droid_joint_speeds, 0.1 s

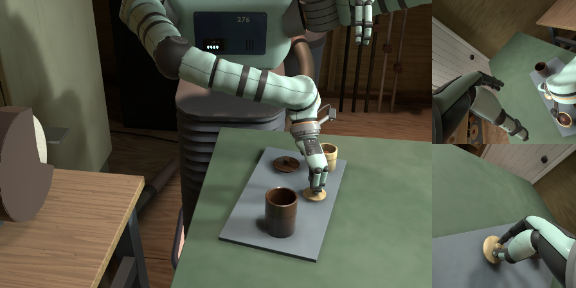R joints 105 2 -87 67 -148 80 -121, 521 203 33, 0 0 -100, 97 26 0, 3, tips 13 28 105, 14 50 106, 6 37 59. L joints 100 97 -38 124 138 -117 96, 418 273 354, 0 0 -100, -100 0 0, 81, tips 13 10 103, 18 -89 104, 3 -90 105. Torso joints 171. Camera 1518 62 769, -84 -6 -53, -6 100 -2

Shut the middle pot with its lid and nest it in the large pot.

[-0.12, 0.01, 0.30, 0.12, -0.33, 0.33, -0.22, 1.00, 0.000, 0.000, 0.000, 0.000, 0.000, 0.000, 0.000, 0.000, -0.011, 0.00, 0.01, 0.00, 0.00, 0.00, 0.00, -0.01, 0.00, 0.000, 0.000, 0.000, 0.000, 0.000, 0.000, 0.000, 0.000, 0.000, 0.000]
